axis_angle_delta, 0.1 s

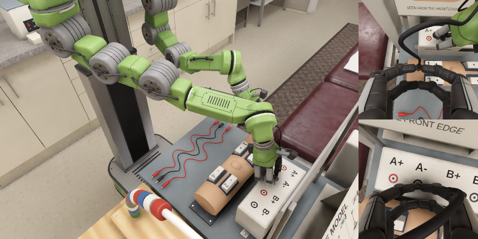R 739 39 851, 28 9 -96, 25 -97 -2, 6, tips 19 -11 131, 18 11 131, -18 6 129, -18 -6 129. L 616 142 921, 56 -1 -83, -1 -100 0, 7, tips 18 12 130, 18 -11 130, -18 -6 129, -18 6 129. Base. Camera 870 -447 1566, -54 47 -70, 71 70 -7

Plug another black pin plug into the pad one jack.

right position: -0.1 -0.1 -0.3; rotation: -0.05 -1.00 -0.02 0.1; gripper: 0.0; thumb: 0.0 -0.1 0.0; index: 0.0 0.1 0.0; middle: 0.0 0.0 0.1; ring: 0.0 0.0 0.1
left position: 0.0 0.0 0.0; gripper: 0.0; thumb: 0.0 -0.4 -0.2; index: 0.0 0.7 -0.4; middle: 0.0 0.4 -0.2; ring: 0.0 -0.4 -0.2
base: 0.0 0.0 0.0
